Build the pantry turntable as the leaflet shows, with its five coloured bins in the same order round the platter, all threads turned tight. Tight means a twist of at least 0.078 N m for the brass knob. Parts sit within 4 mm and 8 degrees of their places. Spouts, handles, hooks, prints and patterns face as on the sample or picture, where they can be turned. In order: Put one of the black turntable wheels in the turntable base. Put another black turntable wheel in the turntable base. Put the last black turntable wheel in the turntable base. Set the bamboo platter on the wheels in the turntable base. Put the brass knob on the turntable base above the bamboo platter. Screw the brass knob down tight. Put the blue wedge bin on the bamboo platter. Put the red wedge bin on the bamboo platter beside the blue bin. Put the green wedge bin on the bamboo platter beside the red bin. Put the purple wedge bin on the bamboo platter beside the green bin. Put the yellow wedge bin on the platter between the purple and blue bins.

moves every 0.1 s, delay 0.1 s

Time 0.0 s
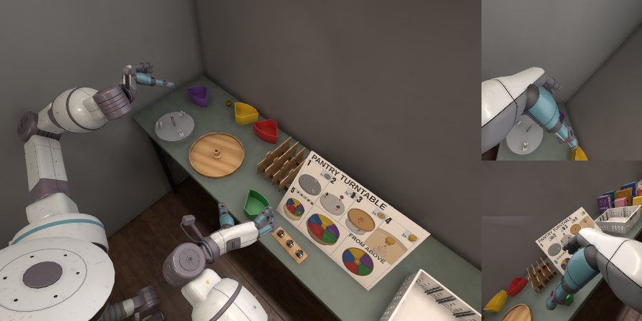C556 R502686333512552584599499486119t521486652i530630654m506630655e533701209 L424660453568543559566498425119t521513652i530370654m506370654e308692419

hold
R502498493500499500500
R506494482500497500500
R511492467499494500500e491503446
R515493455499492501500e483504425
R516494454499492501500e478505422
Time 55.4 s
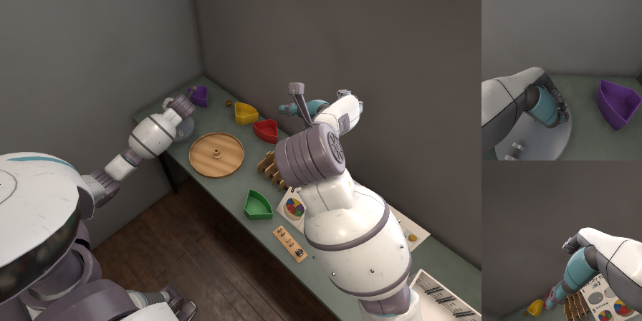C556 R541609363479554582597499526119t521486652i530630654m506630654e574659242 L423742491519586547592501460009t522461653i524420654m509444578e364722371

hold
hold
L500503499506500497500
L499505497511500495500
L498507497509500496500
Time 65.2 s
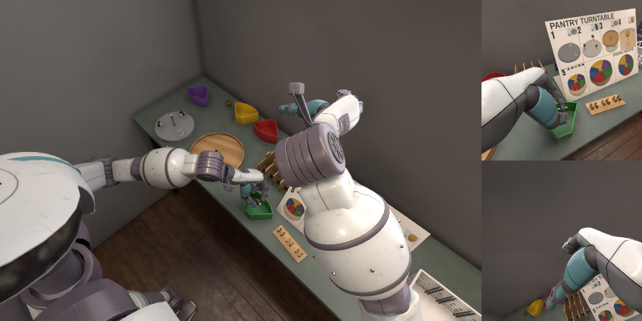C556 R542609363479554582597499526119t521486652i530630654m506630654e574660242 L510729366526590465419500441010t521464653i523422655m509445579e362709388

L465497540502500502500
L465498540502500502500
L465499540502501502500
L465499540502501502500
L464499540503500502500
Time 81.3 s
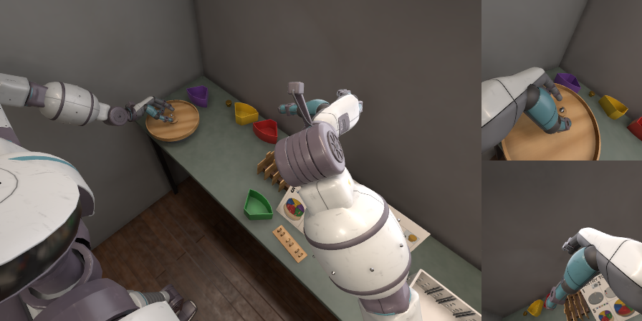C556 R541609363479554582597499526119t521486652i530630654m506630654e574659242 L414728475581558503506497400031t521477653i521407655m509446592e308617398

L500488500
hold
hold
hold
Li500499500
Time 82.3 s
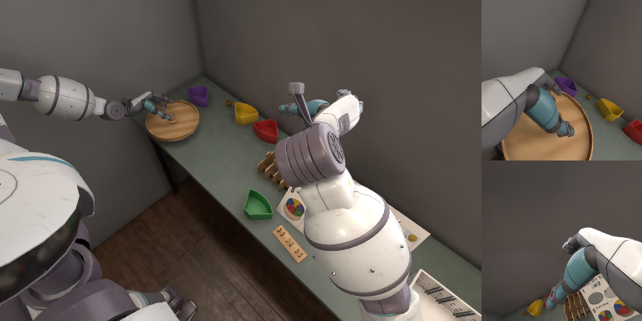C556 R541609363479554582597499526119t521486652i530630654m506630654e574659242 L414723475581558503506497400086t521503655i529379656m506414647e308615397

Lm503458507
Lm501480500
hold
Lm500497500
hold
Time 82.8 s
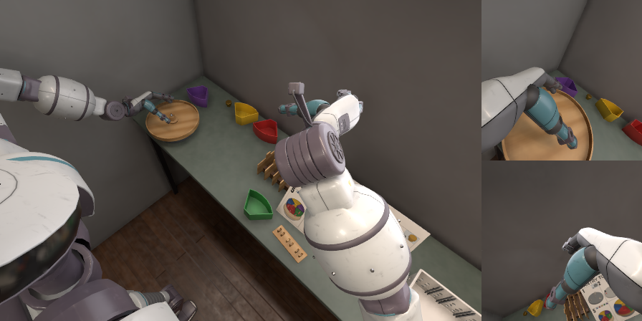C556 R541609363479554582597499526119t521486652i530630654m506630654e574659242 L414723475581558503506497400119t521513652i533371654m509370654e308615397

hold
Le503495503
hold
Le505495504
hold
hold
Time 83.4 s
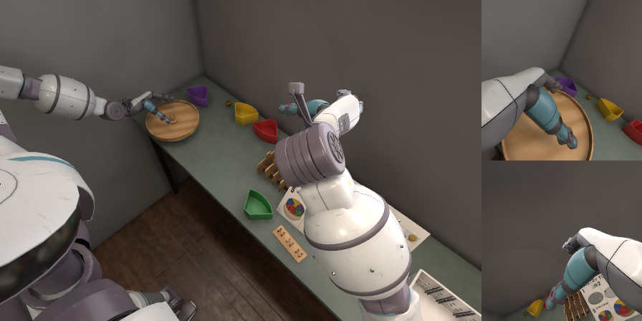C556 R542609363479554582597499525119t521486652i530630654m506630654e574660243 L414724475581559503506496400119t521513652i533371654m509370654e310613399

L503492511500503503500t500494501i500501500m500501500e503494503
L505489522500507507500t500491501i500505501m500505500e505498504
L510488535500510510500t500489501i500508501m500508500
L516491541500512512500t500489500i500510500m500510500
L519489541502512512500t500489500i501510500m500511500
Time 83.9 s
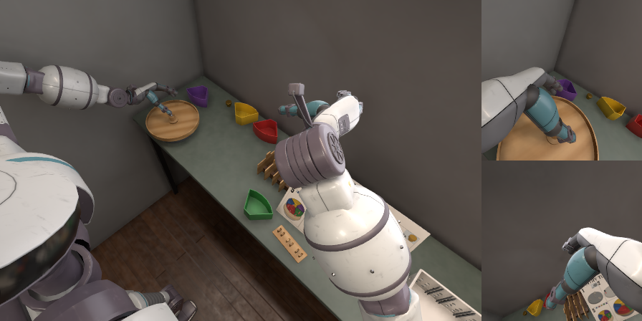C556 R542609363479554582597499525119t521486652i530630654m506630654e574660242 L419719488572569492492497400102t522501653i533380655m509378654e311619400

L517493536502510511500t500489500i501510500m500511500
L516497531502508510500t500489500i500510500m500511500e510561503
L520496528503508509500t500489500i500510500m500511500e518567504
L522499525503509510500t500489500i500510500m500511500e528567505
L529496526504510509500t500490500i500511500m500511500e541562509
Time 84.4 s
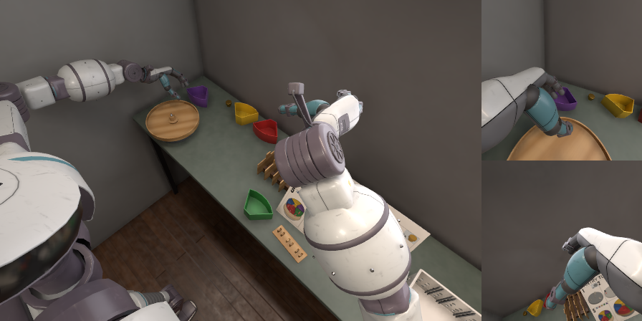C556 R541609363479554582597499525119t521486652i530630654m506630654e574659243 L429717505555582483474498403068t522484653i534396655m509396654e319652403

L534501524504510510500t500492500i500511500m500511500e554557513
L540502523505511511500t500499500i500501500m500502500e564549515
L546504519506512512500t501487498i499507499m500507499e571539517
L551505515507513513500t500501500i500503500m500502500e569521518
L553506511508513513500t499500500i500502500m500501500
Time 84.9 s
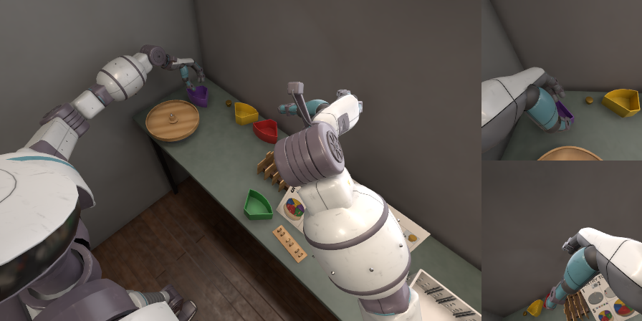C556 R542609363479554582597499525119t521486652i530630654m506630654e574659242 L449719517533592481454498411044t522472652i533408654m509407654e354675411

L552508506509513513500t500489498i500507499m500507499
L550514500509513512500t500501500i500501500m500501500
L548518496510514511500
L544524493511513510500
L537529492510512510500e532511497
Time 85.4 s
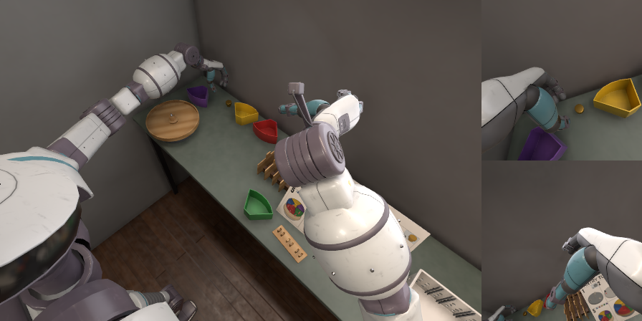C556 R542609363479554582597499525119t521486652i530630654m506630654e574659242 L475728517509599492434500425046t522475653i533409655m509408654e380676415

L525528493508510508500i500499500e523511496
L514522495506508505500e512508496
L504511498504504502500
L500505499
hold
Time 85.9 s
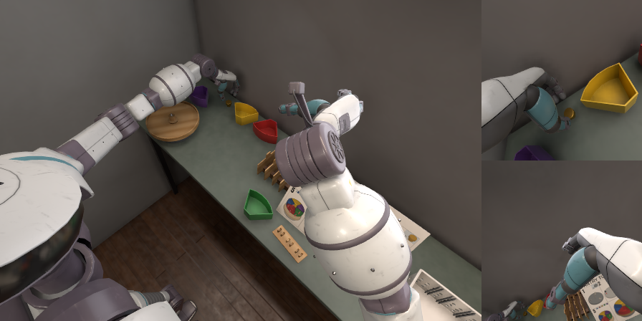C556 R541609363479554582597499526119t521486652i530630654m506630654e574659243 L481738515500600500426500433048t522476653i534408655m509408654e387680414

hold
hold
hold
hold
hold
L500508501
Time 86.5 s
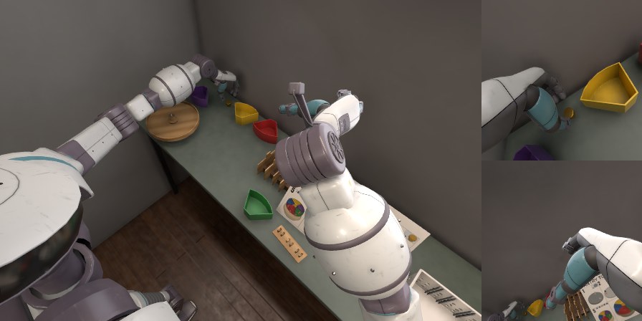C556 R542609363479554582597499526119t521486652i530630654m506630654e574659243 L481738515500600500426500433048t522476653i534408655m509408654e387680414

L500517501
L500521500
L500519501t500499500i500502500m500501500
L501514500t500496500i500505500m500504500
L500511499i500505500
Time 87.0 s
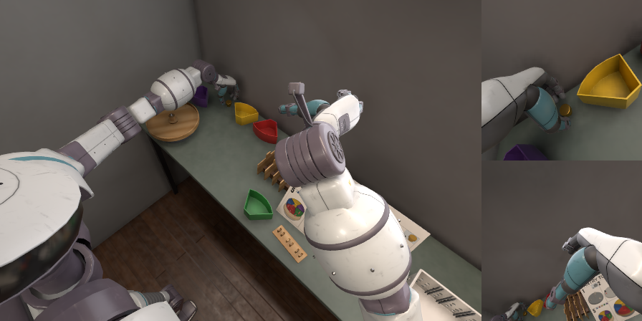C556 R542609363479554582597499525119t521486652i530630654m506630654e574659243 L481747516500600500426500433047t522476653i533409655m509408654e390682412

L500506500t500496500i500505500m500504500
L500504500t500497500i500505500m500504500
Lt500497500i500505500m500504500
Lt500497500i500505500m500504500
Lt500497500i500505500m500504500
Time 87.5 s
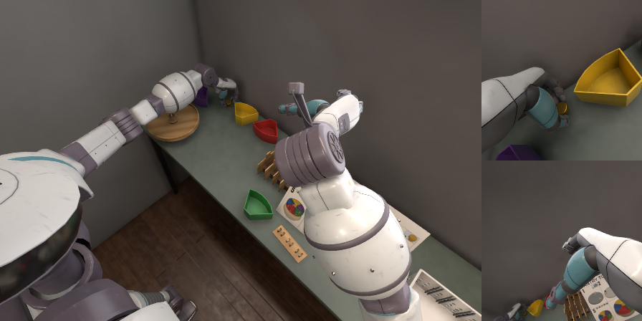C556 R541609363479554582597499526119t521486652i530630654m506630654e574659243 L481749516500600500426500433034t522470653i533417655m509415654e391683412

Lt500497500i500505500m500504500
Lt499496500i500506500m500504500
Li500501499m500504500
Lt500501500m500504500
Lm500501500
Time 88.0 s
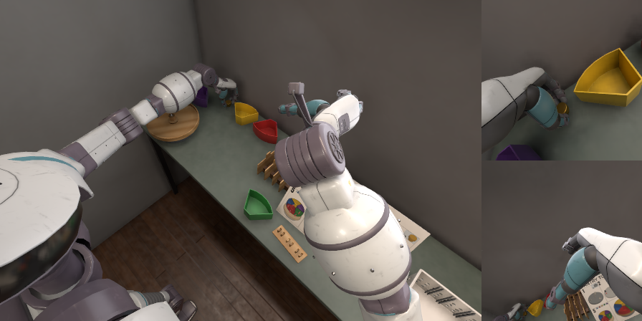C556 R541609363479554582597499526119t521486652i530630654m506630654e574659243 L481749516500600500426500433026t521468653i534421655m509420654e391683412

Lt501495499i500505499
Lt501490498i499506499m500502499
Li499505500m500502499
hold
L499493500i499505499m500503499
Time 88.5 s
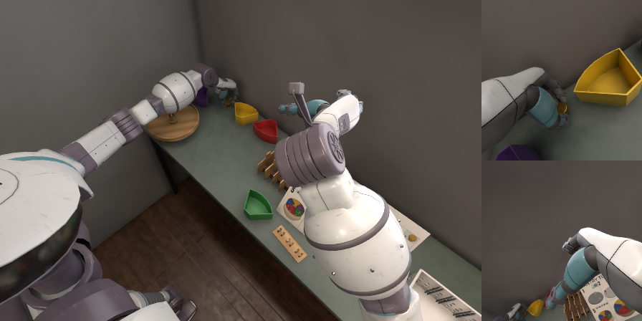C556 R541609363479554582597499526119t521486652i530630654m506630654e574659243 L481749516500600500426500433025t521467653i534422655m509421654e391683412

L497484498500499500500t500491499
L490473494500497500500i499506498
L481467489500495500500t501490498
L471468483500494500500t501489497i499506498m500504498
L464472478499493500500t502488497i499507498
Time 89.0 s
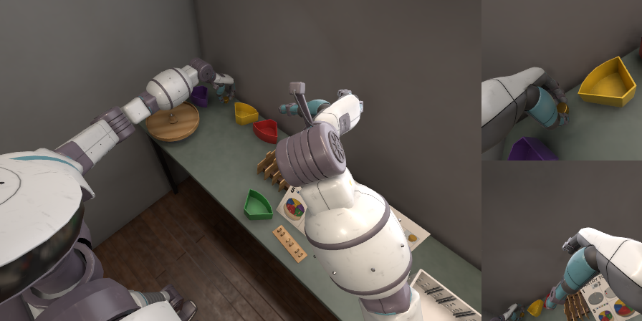C556 R542609363479554582597499526119t521486652i530630654m506630654e574659242 L476737512500600501429501429024t521466653i533423655m509421654e375682412

L459478475499493500500
L458482474499494500500e441487492
L457486474499494500500
L456487474499493500500
L455488473498493500500
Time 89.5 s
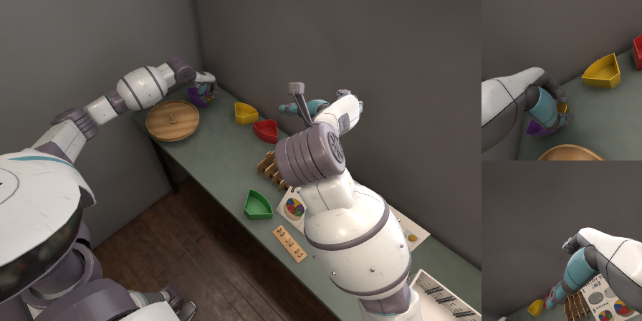C556 R541609363479554582597499526119t521486652i530630654m506630654e574660242 L454727498500600501439501421024t521466653i534423655m509421654e344675407

L455489473498494500500
L457491474499494500500
R500500500 L459493476499494500500
L465494479499495500500
L471495483499496500500
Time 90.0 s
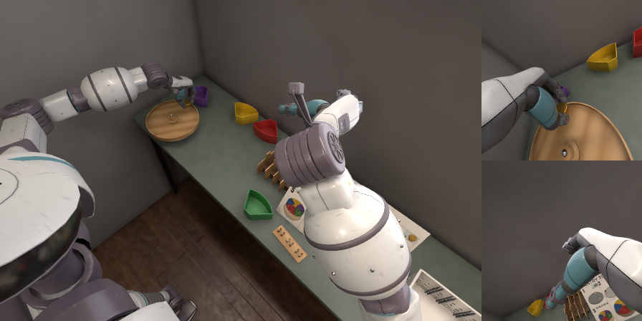C556 R541609363479554582597499526119t521486652i530630654m506630654e574659243 L431722484500600501448501414024t521466653i534423655m509421654e318654401

L475496486499496500500
L477496487499496500500
L479497487499497500500e498420506
L481497488499497500500e503427506
L487497493e502458502
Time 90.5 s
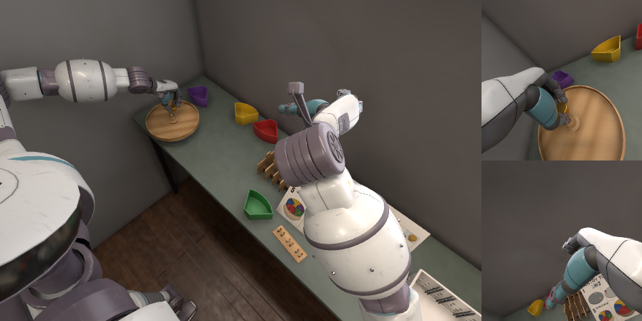C556 R541608363479554582597499526119t521486652i530630654m506630654e573659242 L418720476500600500454500411024t521466653i534423655m509421654e313617402

L494500497
hold
L500499501
hold
hold
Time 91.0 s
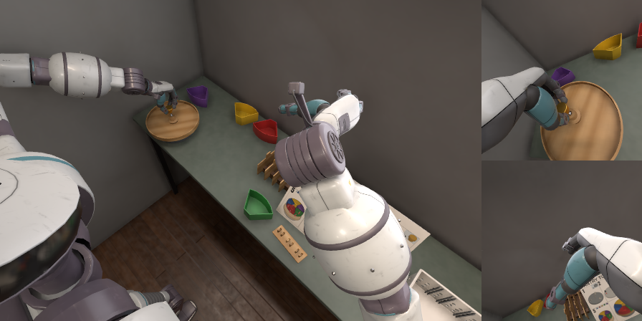C556 R541609363479554582597499526119t521486652i530630654m506630654e574659242 L416720475500600499455500411024t521466653i534423655m509421654e313614402

hold
hold
hold
hold
L501504500
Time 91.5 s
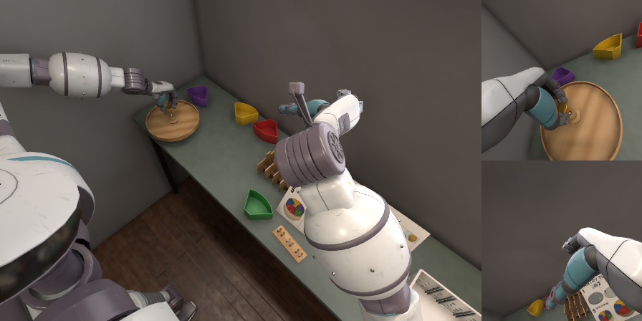C556 R541609363479554582597499526119t521486652i530630654m506630654e574659242 L416720475500600499455499411024t521466653i534423655m509421654e313614402

L502508499
L501509499
L500505500
L500502501
L501502500
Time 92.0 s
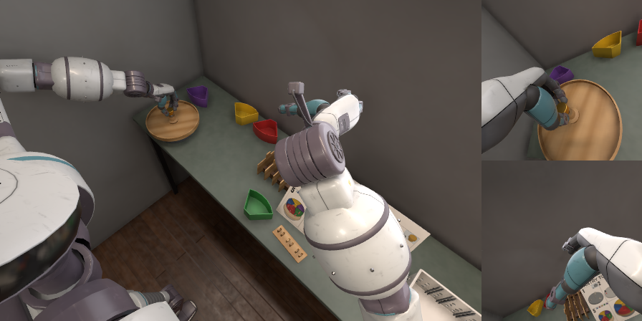C556 R541609363479554582597499526119t521486652i530630654m506630654e574659242 L416723475500600499455499411024t521466653i534423655m509421654e313619402

L501502500
L500502501
hold
L500501501
L500502500
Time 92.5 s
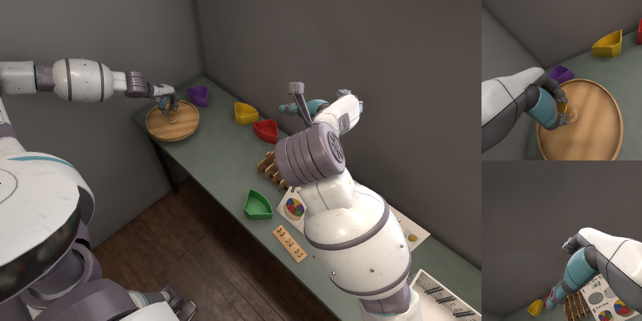C556 R541609363479554582597499526119t521486652i530630654m506630654e574659242 L417724475500600499455499411024t521466653i534423655m509421654e312621402

L500503499
L500503499
L501502500
hold
hold
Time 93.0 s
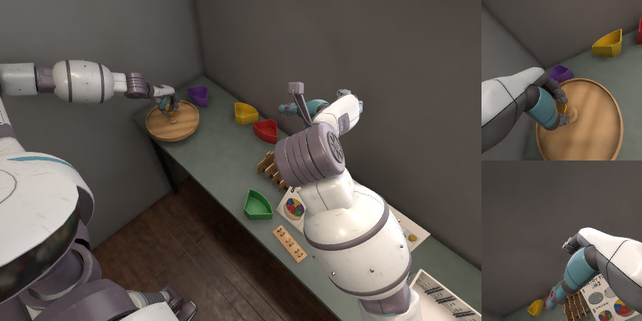C556 R541609363479554582597499526119t521486652i530630654m506630654e574659242 L416725475500600500455500411024t520466653i534423655m509421654e312622401

hold
L500502499500510501500
L500502499500519501500
L500502500500522500500
L499502500500523499500
L499502500500522500500e507487503
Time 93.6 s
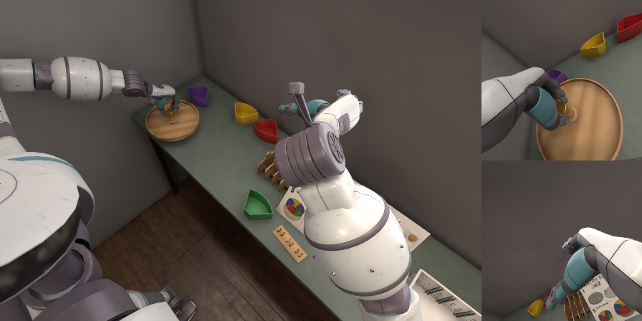C556 R541609363479554582597499526119t521486652i530630654m506630654e574659242 L416725475499600500433500426024t520466653i534423655m509421654e313616402

L499502500500520500500
L499502501499518500500
L499502501499518500500
L499502500500519500500t503489498i499508498m500503500
L499502500500520500500e493540495
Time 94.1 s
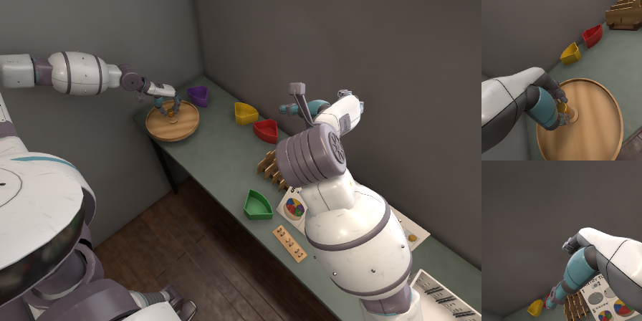C556 R542609363479554582597499526119t521486652i530630654m506630654e574660243 L416725475499600500411500454024t521466653i534423655m509421654e313621402

L499502500499525500500
L499502500499531500500e502573493
L500503499499533500500
L500503499499534500500
L501502499500534501500
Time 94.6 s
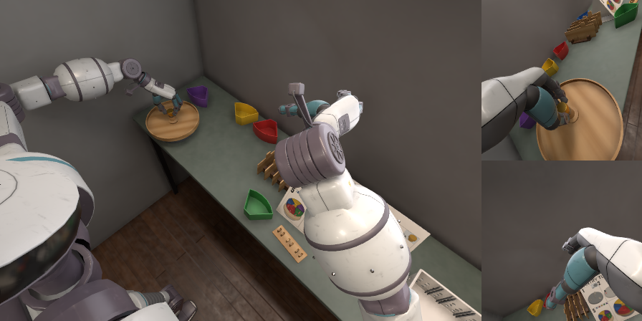C556 R541609363479554582597499526119t521486652i530630654m506630654e574659243 L416725475500600501400500505024t522466653i534423655m509421655e317653400

L501502499500535501500
L501502499499537501500
L501502499499538501500
L501503499500541501500t501494499i499504499m500501500
L501503499500546502500t500499500i500501500m500499500
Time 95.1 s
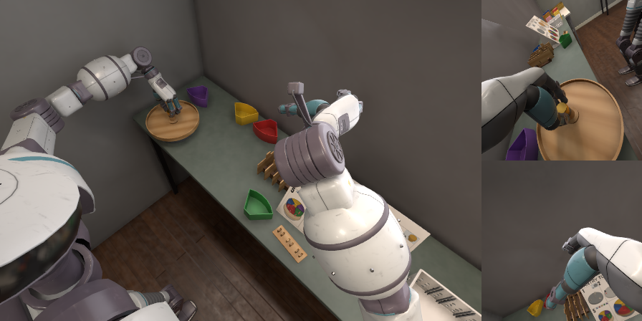C556 R541609363479554582597499525119t521486652i530630654m506630654e574659243 L416725475501600501425500567024t522467653i534423655m509422654e337667408

L502502500500540502500t500500499i500499500
L502502500499521502500t501500500i500498500m500499500
Lm500498500
L500501500500501501500t499500500i500498500m500498500
Lt499503500i500495500m500495500
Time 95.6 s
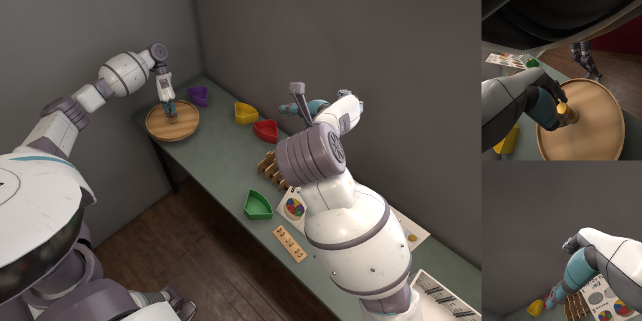C556 R542609363479554582597499525119t521486652i530630654m506630654e574659243 L416725475500600500462500592028t522469654i534421655m509420655e348668412

Lt499505500i500490500m500494500
Li500493500
L501500500t500501500
L500500500500498500500t500498500
L500501499503481502500e478494494
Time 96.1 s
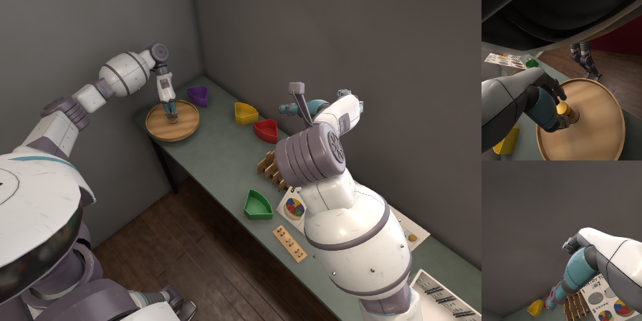C556 R542609363479554582597499525119t521486652i530630654m506630654e574659243 L416725475500600501462499592040t521473654i534413655m509414655e348668412

L499501499506461505500
L499499499507451506500
L500498500507449507500i500501500
L501499501505451507500
L502500502503455507500
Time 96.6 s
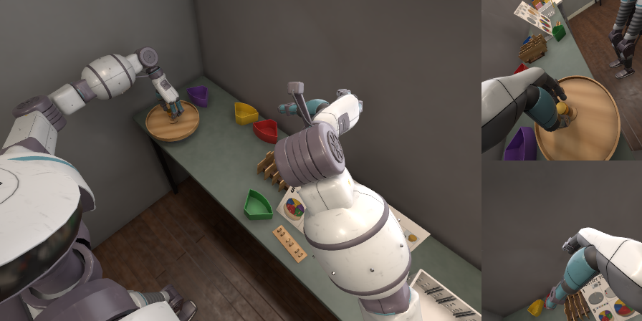C556 R541608363479554582597499526119t521486652i530630654m506630654e574659243 L415725475484599506410483540037t522471654i534413655m509414655e327659405

L502500503502457507500
L502500503501457507500
L501500503499457507500
L499500503499457505500
L499500503500456502500
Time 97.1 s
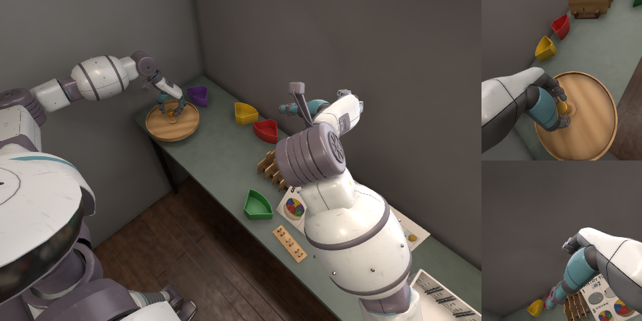C556 R542609363479554582597499526119t521486652i530630654m506630654e574659243 L416725476472595487412469463037t522471654i534414655m509414655e321652404

L498500502501455500500
L497501501501456500500e494495497
L497500501501456500500
L498501501501454500500
L498500501500452501500
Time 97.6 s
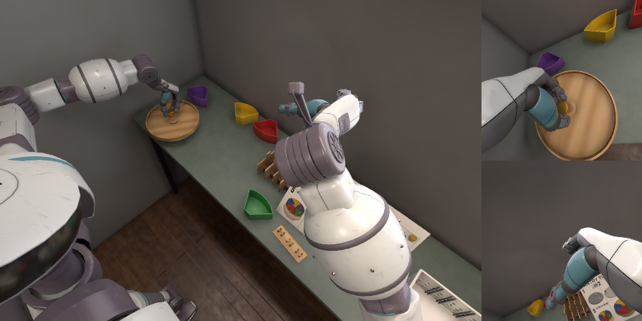C556 R541609363479554582597499526119t521486652i530630654m506630654e574659243 L415725476490595471470469410037t522471654i534414655m509414655e319650403

L497501500500451501500
L497500499500449501500
L497500498500447501500
L497500497500447501500t500498500i500502500m500501500
L498501497499447501500t500495500i500505500m500504500
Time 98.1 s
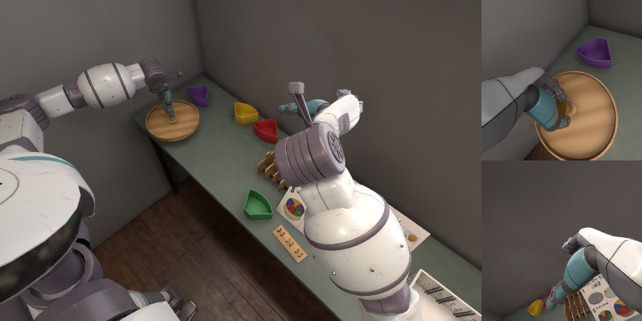C556 R541609363479554582597499525119t521486652i530630654m506630654e574659243 L415725476520595475557469424037t522471654i534414655m509414655e325662403

L499501496499448502500t500494500i500506500m500505500
L500501497499463502500t500499500i500506500m500505500
L501502499499484502500i500506500m500505500
L500501500i499501500m500505500
Lt501497499i499502499m500501499
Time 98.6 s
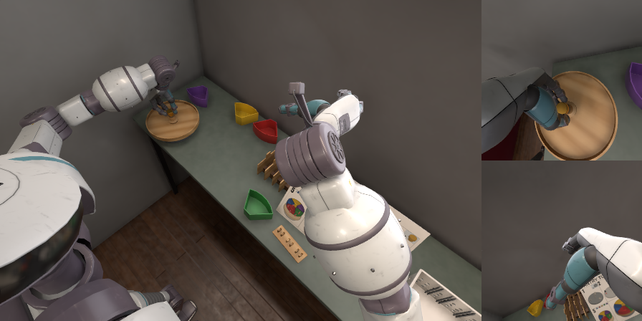C556 R542609363479554582597499525119t521486652i530630654m506630654e574659243 L415725476530595492591469473028t521469654i534421655m509420655e334672404

L500500499500502500500t501492499i499504499m500502499
L501500500500517500500t501487497i499506498m500503498e491487501
L502500502500538500500
L502500503500551500500t500488497i499507498m500505498
L502500503500555499500
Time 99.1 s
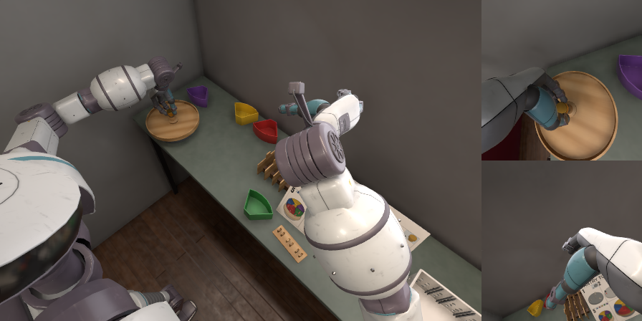C556 R542609363479554582597499526119t521486652i530630654m506630654e574659242 L415726476524595481575470442026t521467653i534421655m509420654e328664404

L502500502500556499500
L502499501500556499500
L503499501500553499500e485471499
L502499500500550498500
L502499499500548498500e493476502
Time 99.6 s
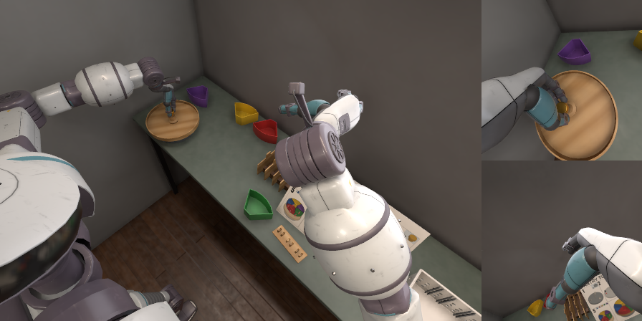C556 R542609363479554582597499526119t521486652i530630654m506630654e574659242 L416726476495595469490469406026t521467653i534421655m509420654e320651403

L502499499500545499500e497477504
L501499499500544499500
L501499499500544499500
L501499498499544499500
L501499498499544499500
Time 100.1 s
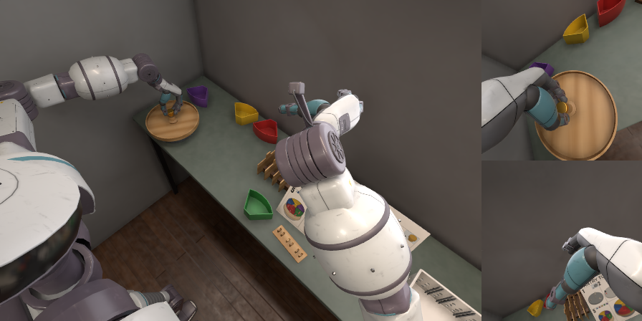C556 R542609363479554582597499526119t521486652i530630654m506630654e574659242 L416726476474595483422469445026t521467653i534421655m509420654e321647405

L501499498500545499500
L500499498500546500500
L500499497499548500500
L500499497499550500500
L499499497499552500500
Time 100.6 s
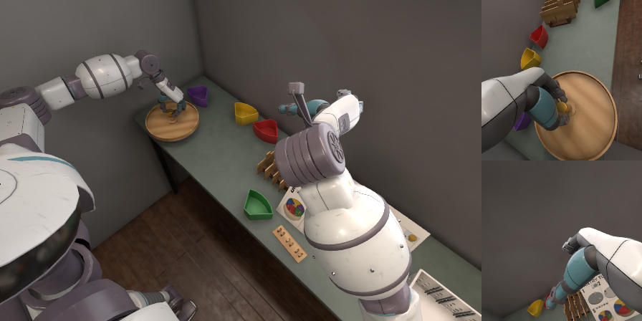C556 R541609363479554582597499525119t521486652i530630654m506630654e574659242 L416726475470595509408469524025t521467653i534421655m509420654e328656407

L499499497500554501500
L498499498500555501500e521507509
L498499498499555501500
L498499499499555501500
L498499500500555501500t500491498i499506498
